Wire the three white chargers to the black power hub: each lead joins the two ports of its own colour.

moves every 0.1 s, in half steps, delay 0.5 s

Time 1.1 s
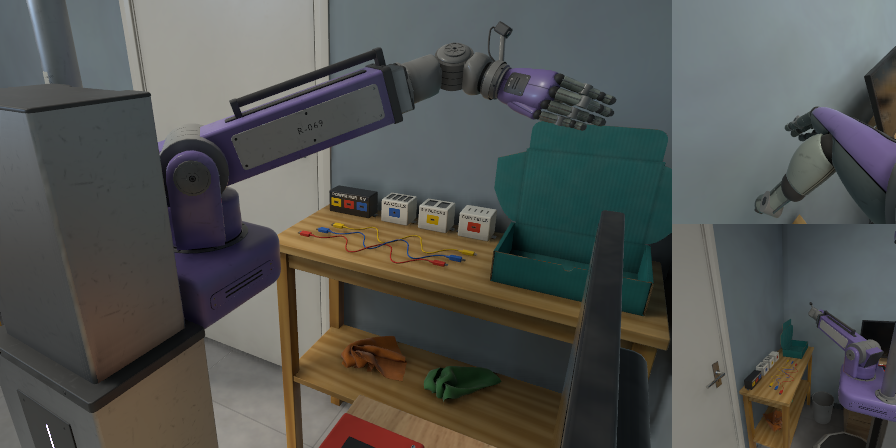C522 R601527450593536501504491400093t515490622i521603619m504605623r487605619l472601598e529522471

hold
B496501500
B484503500
B470505500
B457508500
B449509500
B445510501
B445510501
B451509500
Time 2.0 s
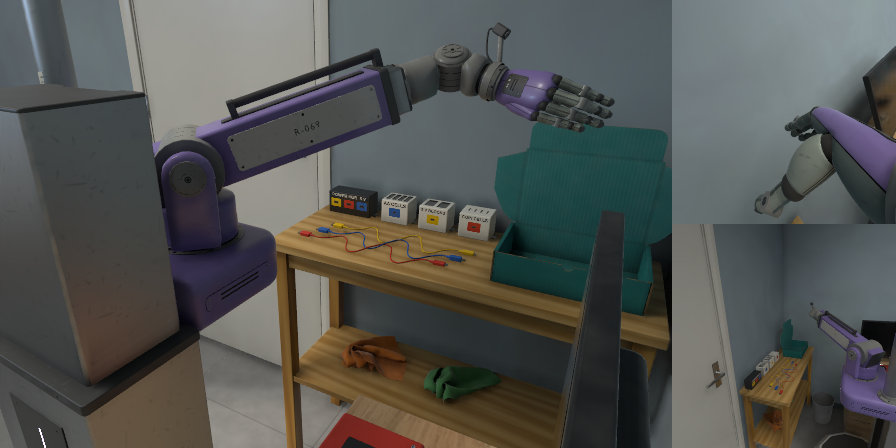C522 R597527446593536501504491401093t515490622i521603619m504605623r487605619l472601598e524522466

B462507500
B476504500
B490502500
R504502504
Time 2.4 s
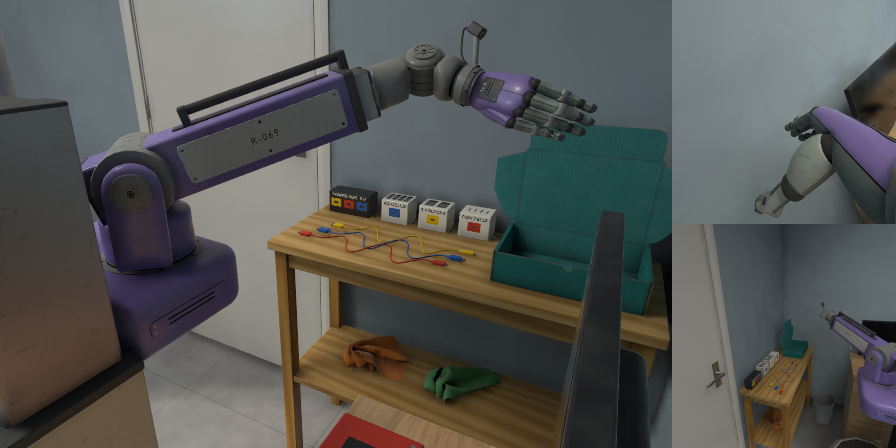C522 R581527428593536501505491401093t515490622i521603619m504605623r487605619l472601598e508522449

hold
hold
hold
hold
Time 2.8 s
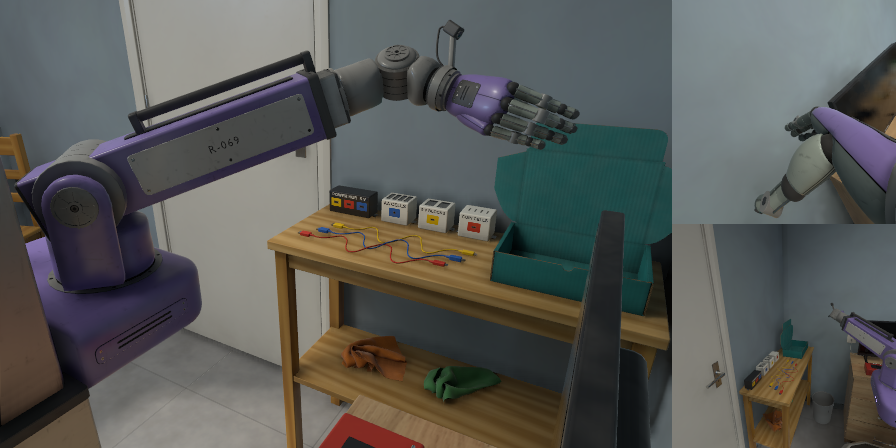C522 R572526419593536501505491400093t515490622i521603619m504605623r487605619l472602598e500522440

hold
hold
Ri499500500m500494501r500499500
Ri497500500m500474499r500482503l500494503
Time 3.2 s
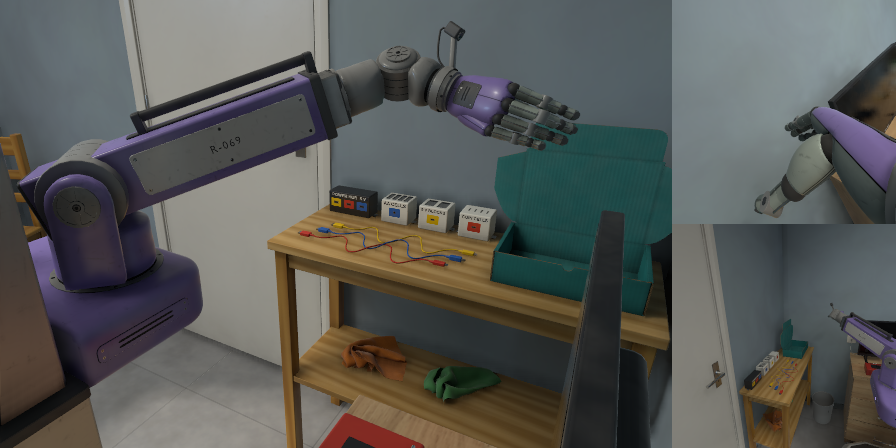C522 R573527419593536501505491401093t515490622i521603619m504605623r487605619l472602598e500522440

Ri495500500m501447484r501452496l501474507
Rm502442468r502438475l507445495
Ri497500500m502460467r503448462l509441475
Rr503472463l508459467
Rm501495490r501490480l504484479
Rr501497492l503496489
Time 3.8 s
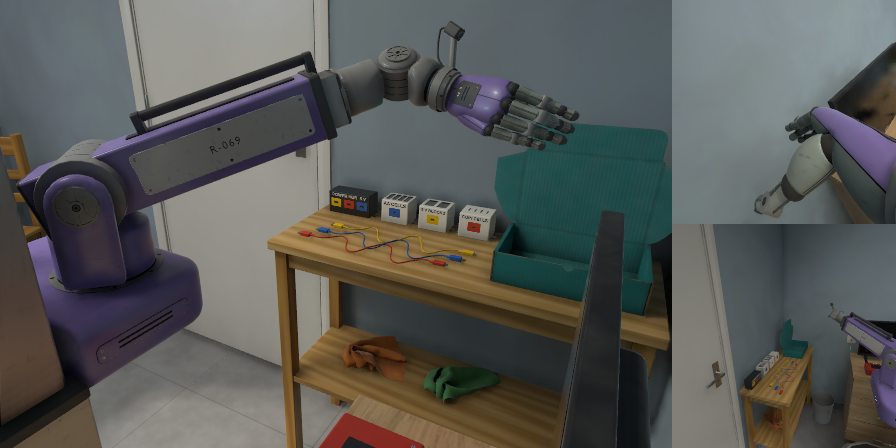C522 R573527419593536501505491401086t515490622i518603619m504577621r488585622l472593602e500522440

R500500503t500502500i500499501m500499498r500499496l502499495
R507504516497494500500t500505500i500496501
R514510531496488501500t500508500i500493502
R518516550492482503500t500510500i500491503
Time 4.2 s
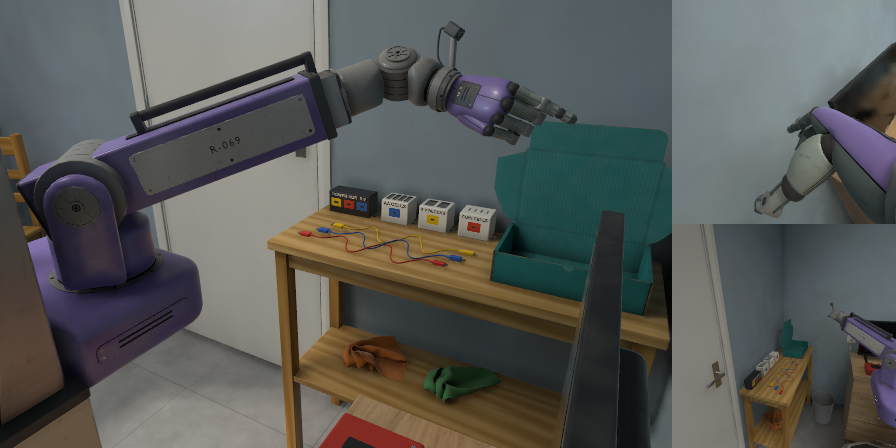C522 R573527419593536501505491401065t515490622i516603619m506537589r491532582l480533576e500522440

R520522565489476503500t500510499i500492502
R518530581487468504500t500511493i500493499
R517534591487464504500t500511487i500491492
R513536595487464504500t500509487i500490487
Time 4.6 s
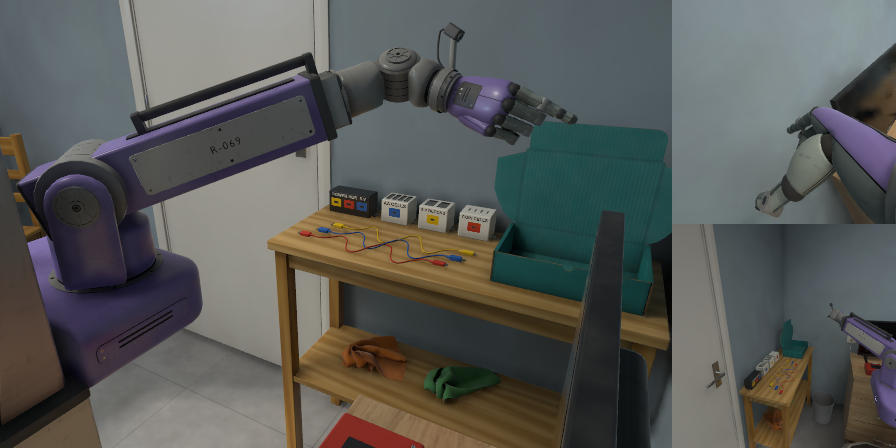C522 R575528424593537505510489401056t515496622i516598620m506536587r491531578l481532571e501523441

R507536595487464504500t501509490i501490485
R503538596484462504500t501509494i501490491
R499538595484462504500t501510496i501490496
R493540592486462506500t500505499i500498499
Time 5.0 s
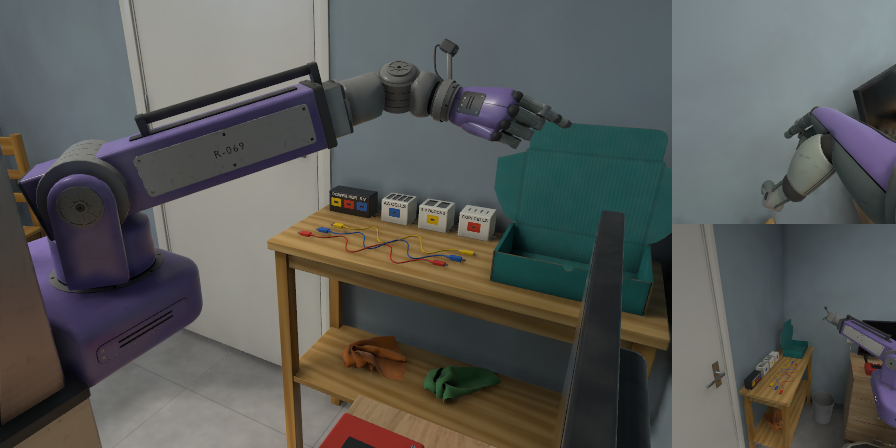C522 R578534439590540520529481406038t515509616i515588620m506536587r491531578l481532571e501528447

R489540591486460506500t501515496i502486494m500499497r500499497l501500497
R486542588486460506500t500501499i500497499m500500501r500500499l501500500
R482542586484462504500t500501499i500498500m500500501
R475542582486462503500t501507497i501491497m500500499r500500499l501500499
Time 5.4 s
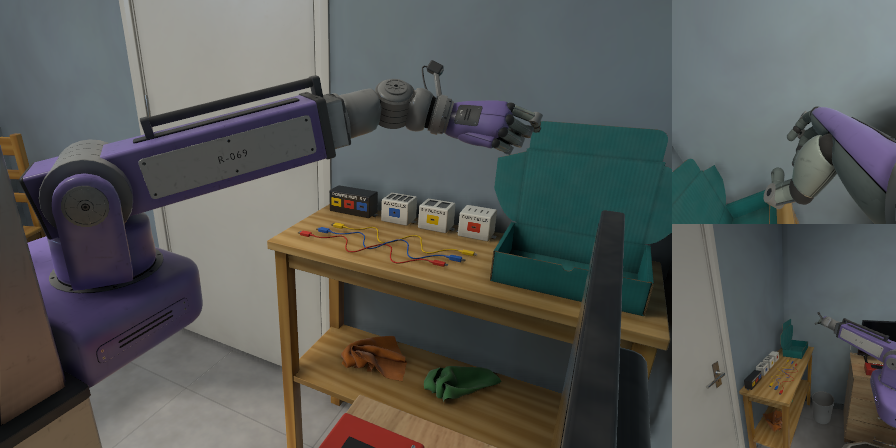C522 R579542460581545537552473419020t517521605i516575606m506536587r491531578l481532571e500534453

R472540579487462504500t501498500i500500501m500501500r500500501l501501501
R469540574486462506500t500502500i500498500m500501500r500501500l501501500
R466542574486462506500t500495502i499506503r500500501l500501501
R465542572486462506500m500500501
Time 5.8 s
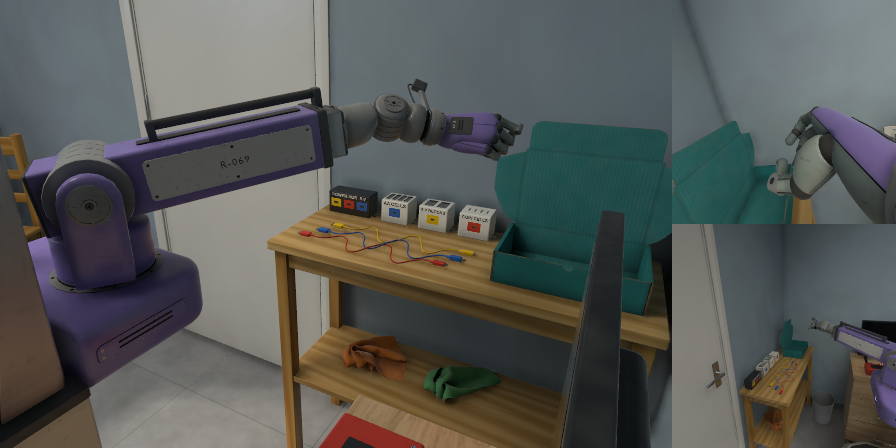C522 R576551479567553552572467439011t517527603i517569604m506536587r491531577l482532570e499539458

R465542572486460506500
R465542569486460506500l501500501
R463542568486460503500t500499500
R462542566486462503500
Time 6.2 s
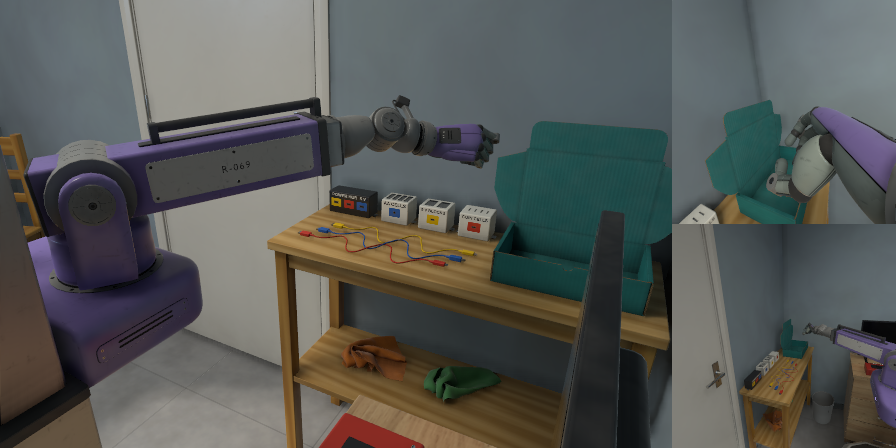C522 R569560495551561561586465464008t517529603i518566604m506537586r491532578l482532570e498544461

R460542565486462506500
R460542562486462506500
R458544562486460506500
R455544559487460504500
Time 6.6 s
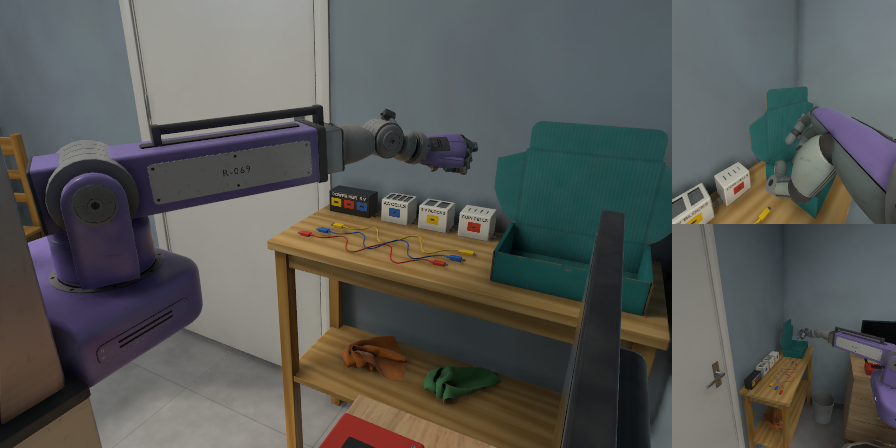C522 R562570510532568566593465492012t518526604i517569606m506537587r491531579l482533571e498548465

R453544558487462504500
R452544559484462504500
R452546559484462504500
R450546558487462504500
